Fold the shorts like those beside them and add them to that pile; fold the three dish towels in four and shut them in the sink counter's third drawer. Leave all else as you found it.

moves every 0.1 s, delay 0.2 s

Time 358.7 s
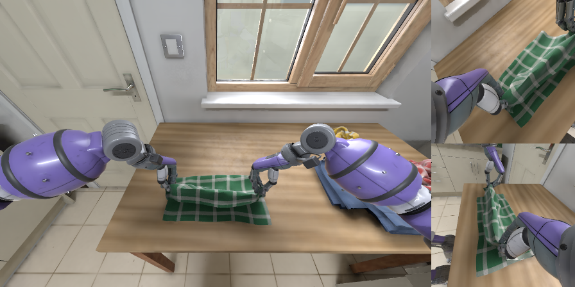C543 R534609307494591459417518553000t515542622i518558626m503555625r487550622e605572260 L461609310502591460468462413000t515456622i518442625m504446625r487449621e389558267 E500543

R500510487498500500500 L500509491497500500500
R500511488498500500500 L500510491497500500500
R499511489497500500500 L500510492498500500500
R499511490 L500509493498500500500e499500498
R500509493 L500509496e499500499
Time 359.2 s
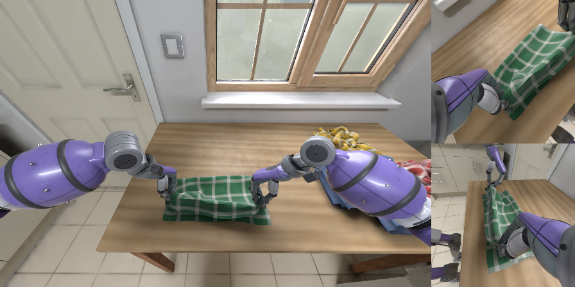C543 R534614301494589455417521553000t515542622i518558626m503555625r487550622e606573256 L461614306502590456468459415000t515456622i518442625m504446625r487449621e389560265 E500543

R501507497499500500500 L500508499
R500506500 L500508501
R499506500 L500507501
R500506500 L500507501
R500506499501500500500 L500507500
